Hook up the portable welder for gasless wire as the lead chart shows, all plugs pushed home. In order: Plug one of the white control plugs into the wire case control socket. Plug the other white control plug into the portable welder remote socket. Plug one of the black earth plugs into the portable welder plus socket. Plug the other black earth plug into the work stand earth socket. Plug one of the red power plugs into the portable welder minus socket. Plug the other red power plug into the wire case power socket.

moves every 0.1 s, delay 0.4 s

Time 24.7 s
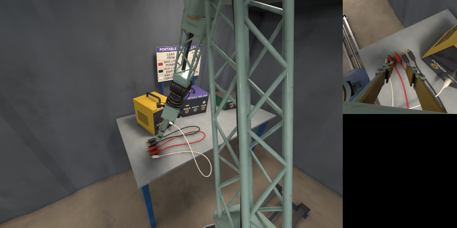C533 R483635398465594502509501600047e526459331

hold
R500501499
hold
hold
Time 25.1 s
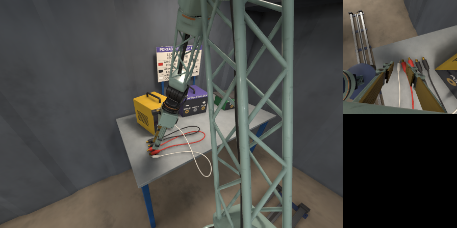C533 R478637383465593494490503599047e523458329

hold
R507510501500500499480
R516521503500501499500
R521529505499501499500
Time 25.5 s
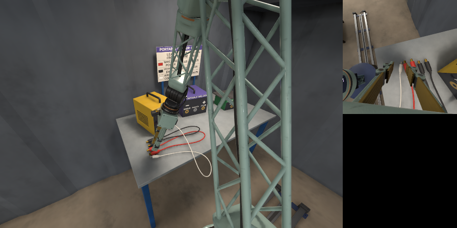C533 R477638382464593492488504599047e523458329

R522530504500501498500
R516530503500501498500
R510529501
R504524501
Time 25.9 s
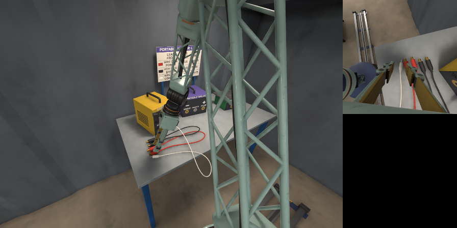C533 R480642382465593492489505599040e524460333

R501518500
R500514500
R499512500
R496507500
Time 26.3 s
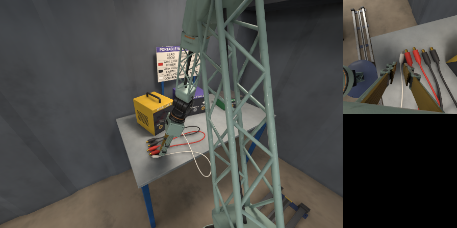C533 R487655384465593491490506599027e525467347

R492502500
R486500499
R482501498
R481501498
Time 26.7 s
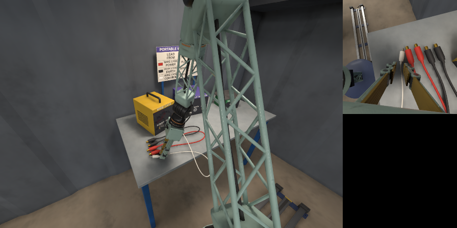C533 R487662384466594491490506599027e523471353

R483500497500500500472
R489500499
hold
hold
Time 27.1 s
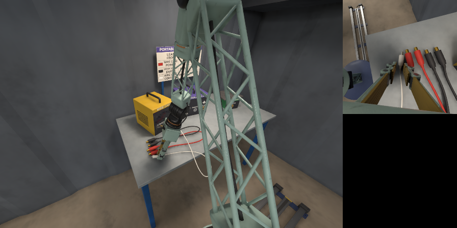C533 R482663384467594491490506599027e519472353

R501500500
R501500500500500501500
hold
R500500500
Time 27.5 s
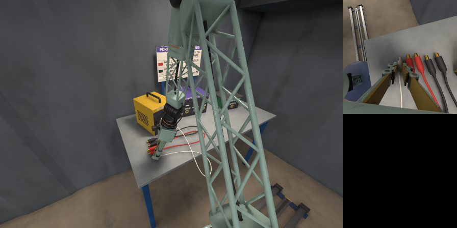C533 R477663383468594491490506599019e515472352

hold
hold
R500486500
R502473503500501500500
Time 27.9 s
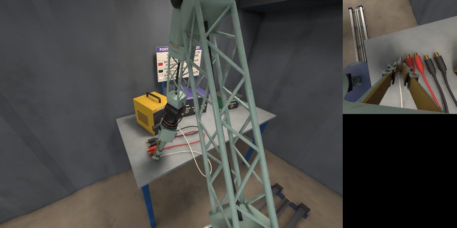C533 R478663383466594491490506599018e516472352

R511465511500504500500
R518467522500508500500
R525469529500511500500
R529474534500512499500
R532479537500513499500
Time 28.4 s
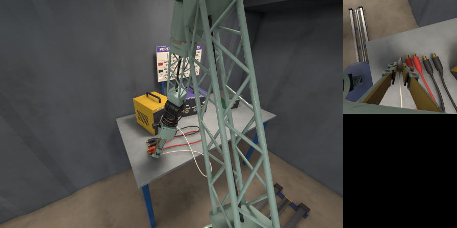C533 R478657384466594492491505599018e518468347

R533482538501514499500
R533485539502514499500
R533488539502514498500
R534491540501515498500
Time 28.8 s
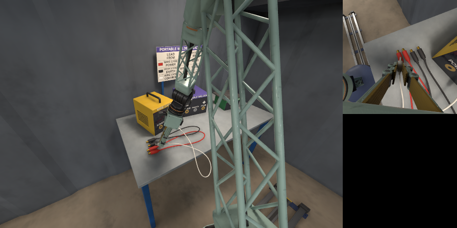C533 R488644395465594497505505600018e527462339

R534493540501516498500
R534496541502515498500
R534498541502515498500
R535500541502516498500
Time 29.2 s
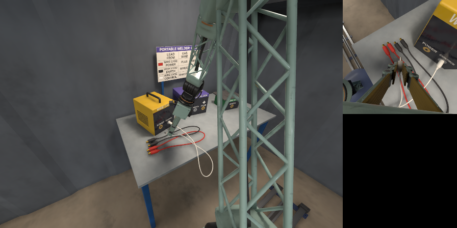C533 R502637411466594504525505597018e535462338

R535500540502516498500
R535501540502515498500
R535502542502515498500
R535502542502515498500
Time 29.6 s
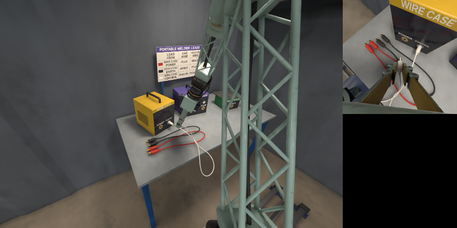C533 R516634428468594511546505589018e542464343

R535503541502516498500
R534503541502516498500
R534505541502516497500
R534506541502515497500
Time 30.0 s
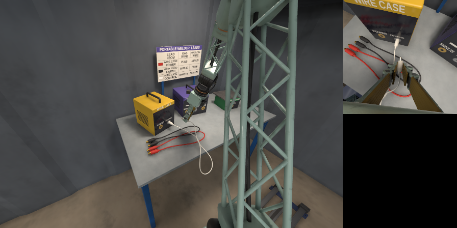C533 R532634445473595518564504577018e548468350

R535508541503515498500
R534509540503515498500
R532511539502514498500
R525513535502512498500
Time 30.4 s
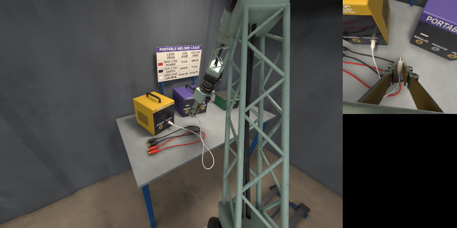C533 R546635463479595523580503560018e553474358

R517515531502509498500
R507517527502506498500
R500519524502504498500
R496520522502502499500
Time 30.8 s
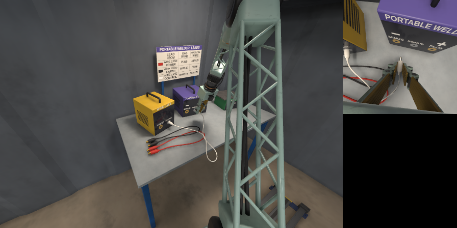C533 R561639479485595527590502543018e558482368

R495517517
R496511511
hold
hold
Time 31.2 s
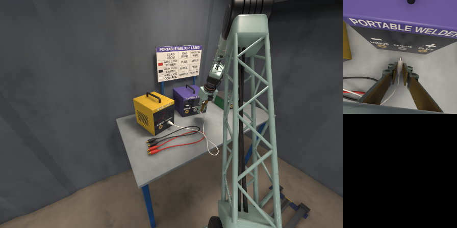C533 R565646491489595528594501534018e559491377

hold
hold
hold
R499499502
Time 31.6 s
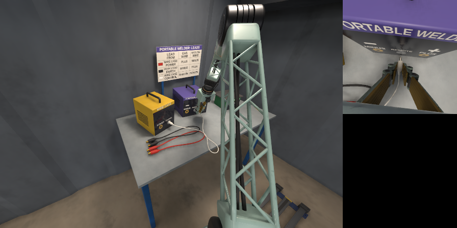C533 R564650496490595529594500533018e559495381

R498499504499501500500
R497499505
R497500506
R498500505
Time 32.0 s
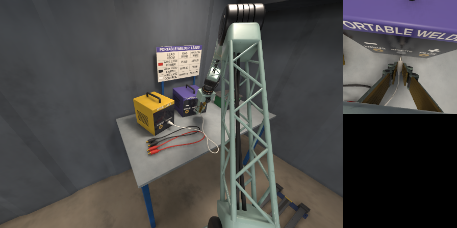C533 R564650496490595530594500533018e559495381

R499501505
R499500505
R498500505
R498500505
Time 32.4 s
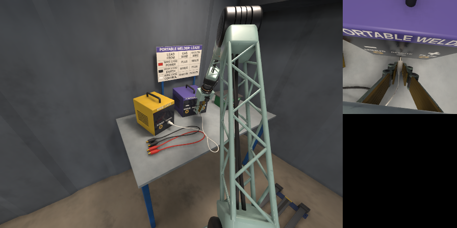C533 R563650498490595529595500532018e558496382

R498500505
R498500505
R498500505
R497500506
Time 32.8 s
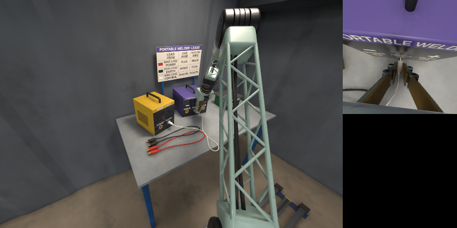C533 R562650500490595529595500532018e558497383

R497500506
R497500507
R497500508
R497500509
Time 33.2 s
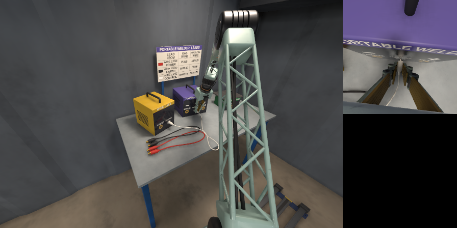C533 R562650502490595529595500532018e557499384

R497500508
R497500507
hold
hold
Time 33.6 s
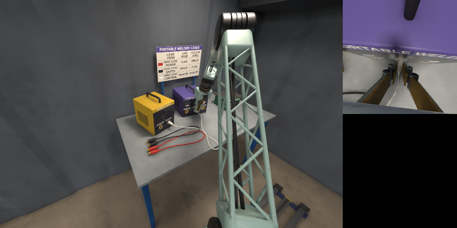C533 R561650504490596528595500532018e557500386

R498500505
R499500502
R500500500
R500499498
R500499498
hold
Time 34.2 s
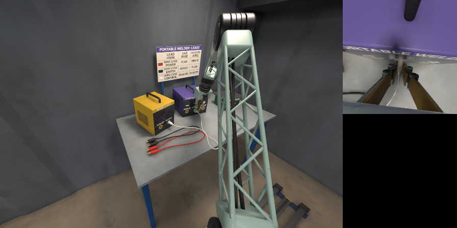C533 R561650504490596528595500533018e557500386

hold
R498499503
R497499507
R497499508
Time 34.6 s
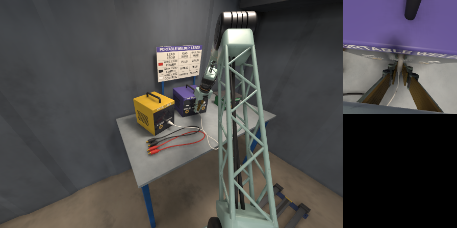C533 R561650504491595529595499532018e557499385

R498500507502500501514
R499500505
R500500503
R500500498
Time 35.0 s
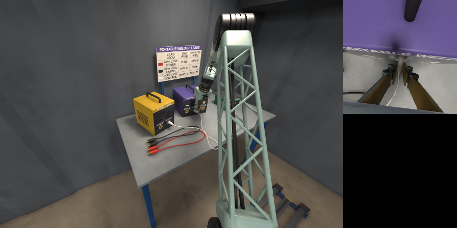C533 R561650504491596526595500533018e556500386

R501500496
R501499497
hold
hold
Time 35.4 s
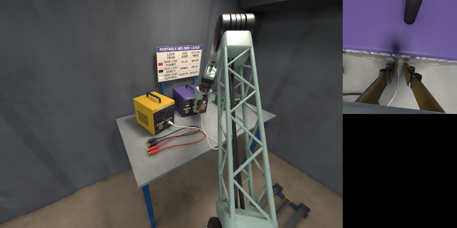C533 R561650505490596528595500533032e557501386

hold
R501487499
R499474496500499500500
R491469487501494500500
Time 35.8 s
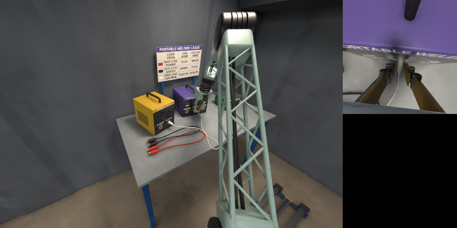C533 R561650504490595529595500532032e557499385

R480477478500489500500
R473485472500485500500
R469490469500483501500
R468494468499482501500
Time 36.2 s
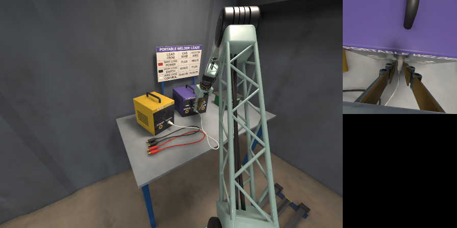C533 R560643502490595529594500534032e557496383

R467494467499481501515
R467496467499481501500
R467497467498481502500
R467498467498481502500
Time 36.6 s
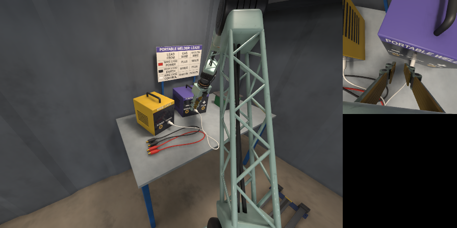C533 R549637490484595528584499554032e553487374

R468499468498481501500
R468499467499482501500
R467500467498482502500
R467499466498481502500
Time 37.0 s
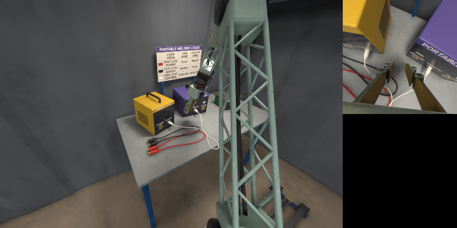C533 R535635476477594523567498575047e549480366

R467500468498481502500
R467500467498481502500
R468501468499481502500
R468502468499481502500
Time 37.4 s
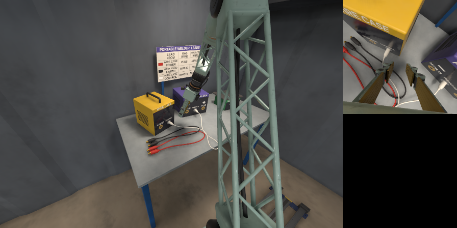C533 R521634462471594516545498589047e544476361

R467501467498482501500
R467501467498482501500
R468502467498481501500
R468503467498481502500
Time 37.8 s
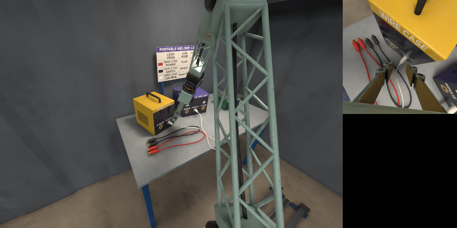C533 R507634448467594508519498598047e538473357

R467503467498482502500
R467504467498482502500
R468505467498481501500
R470505469498482501500
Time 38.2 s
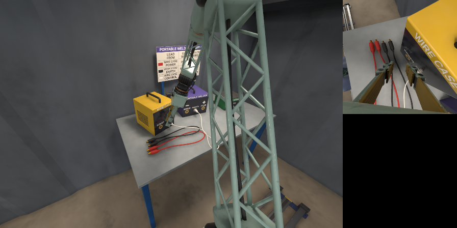C533 R494635434466594498492499600047e532471354

R472505472498484501500
R477505477498487502500
R482504482499490502500
R491501490499494501500
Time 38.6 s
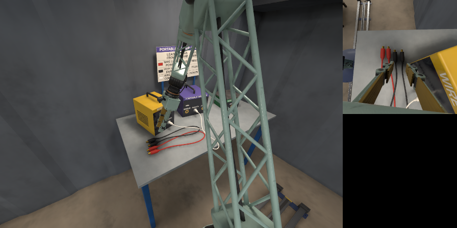C533 R480636420467594489465499594047e524470351

hold
hold
hold
R491508496499501501485
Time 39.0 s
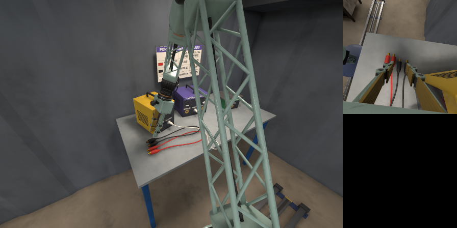C533 R471638411469593483450499586047e518470350

R483515490
R476521486
R474521485
R474523485
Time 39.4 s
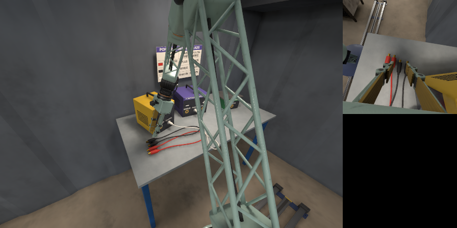C533 R471638411469593482449500586047e517471351

R477523487
R485523491
R492524495
R498521499
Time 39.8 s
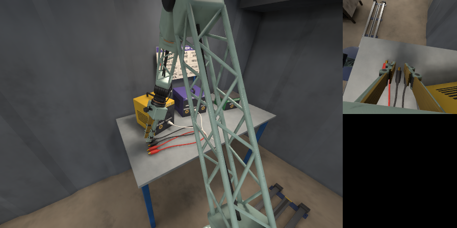C533 R460647405469593481449501586032e511474353

R500516500
R501512500
R501510501
R504506502
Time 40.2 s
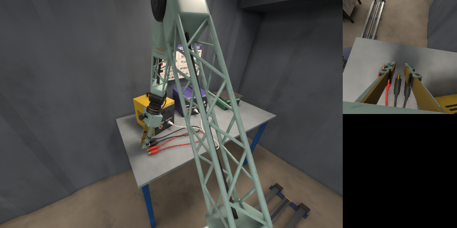C533 R454658401469593481449501586032e504479358

R508502504
R513500507
R516501509
R517501510
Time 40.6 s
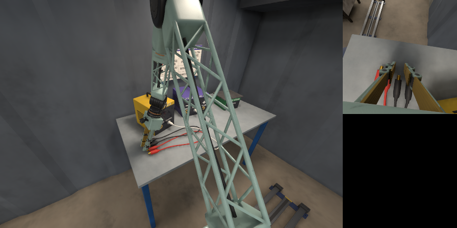C533 R455663402468593481449500586032e503482362

R517501511
R517501511
R517501510
R516501509
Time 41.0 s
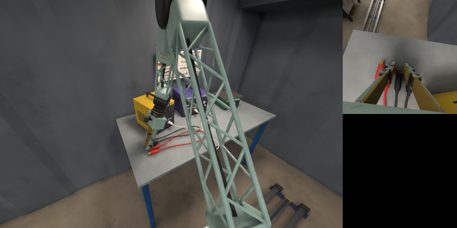C533 R461663405468593481450500586032e506483364

R514501508
R509501505500500499467
hold
R500501500
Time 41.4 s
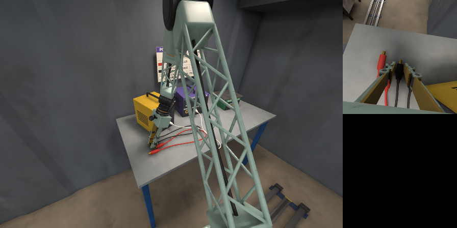C533 R468663409468593481450500586032e511483366

hold
R500500500
hold
hold
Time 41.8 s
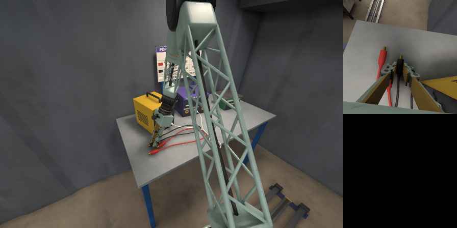C533 R471663411468593481450500586024e513484367

R501486500
R503472502500502500500
R514464509500506500500
R525466518500511500500
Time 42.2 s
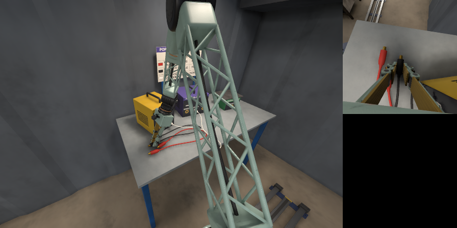C533 R471663411468593481450500586023e513484367

R534469524499514501500
R538473527500516500500
R541479529500517499500
R542481529500517499500
